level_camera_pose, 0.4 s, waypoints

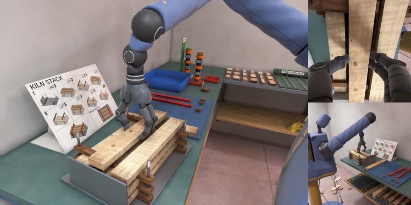R -48 379 646, 2 100 -1, 87 -2 -49, 52, tips 0 -39 176, 15 35 178, -15 35 178. Base. Camera 1372, 2 39 92, 100 -5 0
R488595411502600499587498451052t500500500i500500500m500500500 B500500500

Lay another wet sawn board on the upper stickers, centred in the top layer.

R488598411502600499587498451053t500498500i500502500m500502500
